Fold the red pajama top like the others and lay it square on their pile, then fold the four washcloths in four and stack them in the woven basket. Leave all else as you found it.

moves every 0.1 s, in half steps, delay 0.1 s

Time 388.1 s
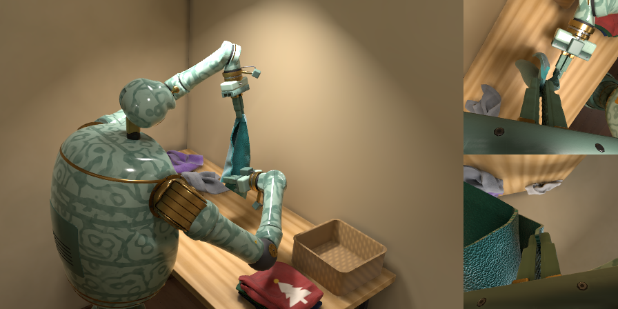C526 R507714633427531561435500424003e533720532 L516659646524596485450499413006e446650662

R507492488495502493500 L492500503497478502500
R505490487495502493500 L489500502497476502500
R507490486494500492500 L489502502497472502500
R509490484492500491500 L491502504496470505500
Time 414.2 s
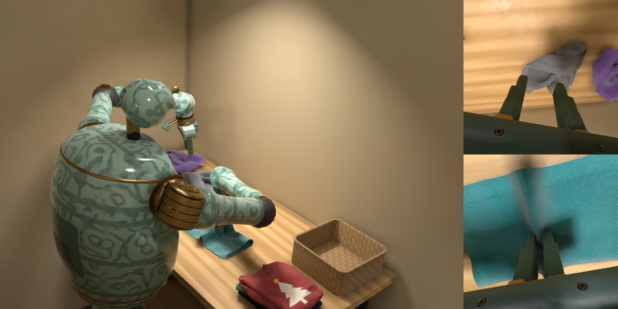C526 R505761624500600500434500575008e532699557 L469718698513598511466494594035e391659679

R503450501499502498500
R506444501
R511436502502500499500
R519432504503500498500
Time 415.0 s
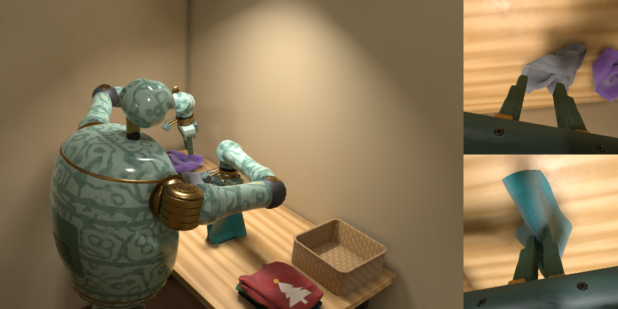C526 R511736625503600503435500576008e538682557 L469718698513598511466494594035e391659679

R546476507504500495500
R553482507504502495500e508500490
R559488508504502495500
R565492507505502494500
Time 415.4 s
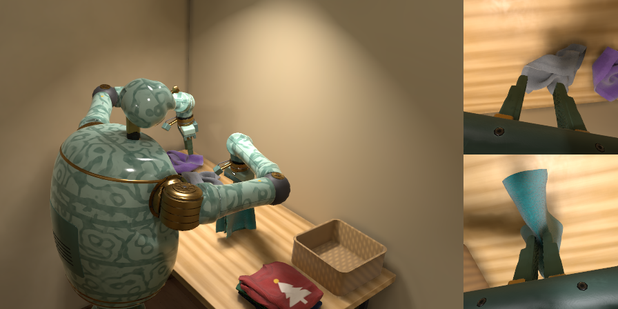C526 R522729627506600505435500576008e540679555 L469718698513598511466494594035e391659679

R569492506505502494500
R571492505505500494500
R571494505505500494500
R570496503504502495500
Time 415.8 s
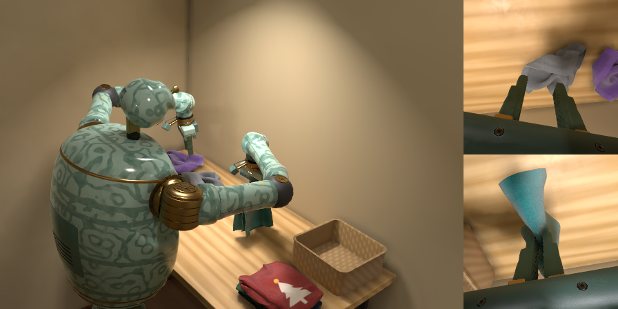C526 R537728628510599508436500577008e542680552 L469718698513598511466494594035e391659679

R567498503504502492500
R563500500504500492500
R562500499504500495500
R559502498504500495500
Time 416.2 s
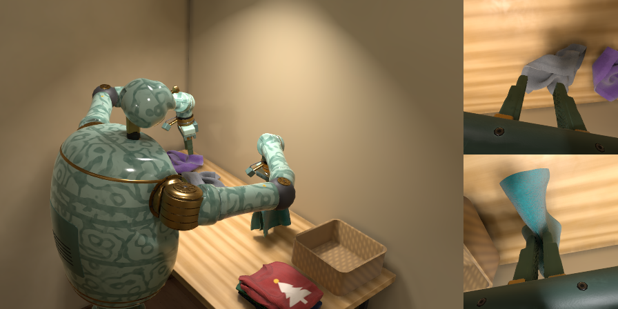C526 R552728629514598511436500577008e544680550 L469718698513598511466494594035e391659679

R554504497505500494500
R548504496
R541504496502500496500
R534504496502500496500
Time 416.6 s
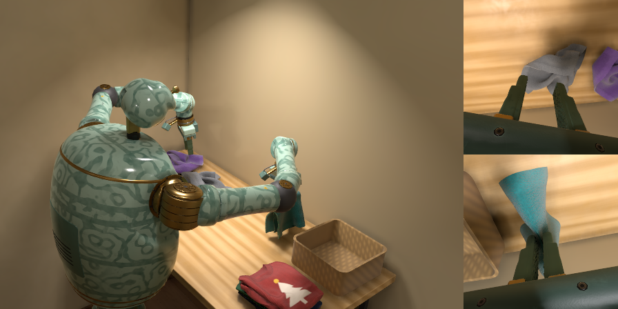C526 R564729628516598514436500577008e544681548 L469718698513598511466494594035e391659679

R528502498502502496500
R522502497503502498500
R512500497
hold
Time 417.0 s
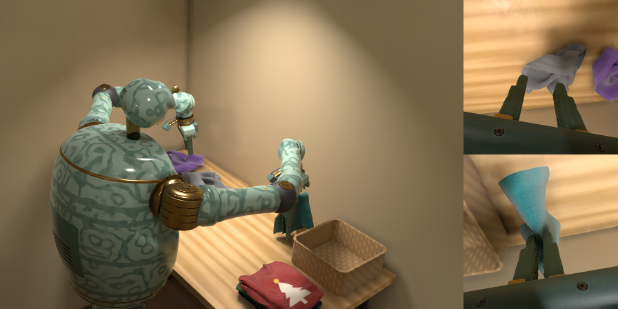C526 R571730627519597515436500577008e544682548 L469718698513598511466494594035e391659679

R499498498499500498500
hold
hold
hold
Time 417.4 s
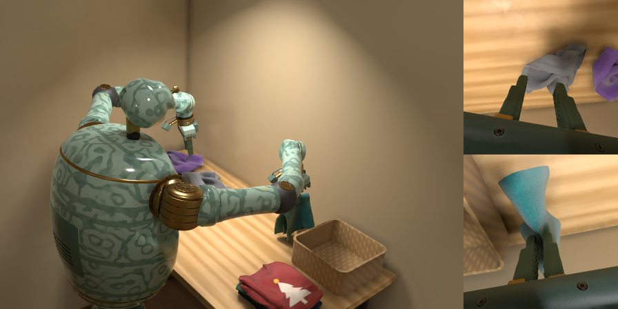C526 R571730627519597515436500577008e544682548 L469718698513599511465494594035e391659679

hold
hold
hold
R500500500
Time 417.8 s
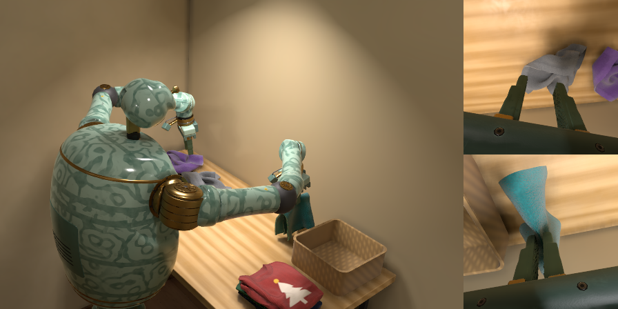C526 R571730627519597515436500577008e544682548 L469718698513599511466494594035e391659679

hold
hold
hold
hold
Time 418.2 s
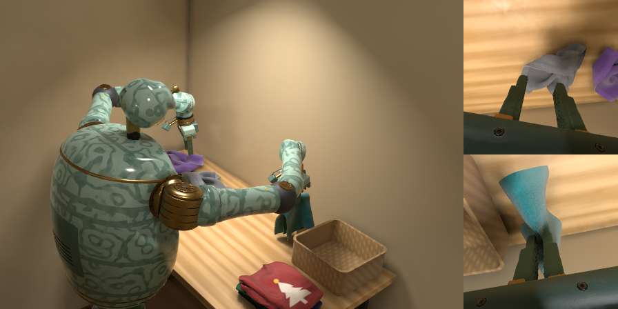C526 R572730627519597515436500577008e544682548 L469718698513599511466494594035e391659679

hold
hold
hold
hold
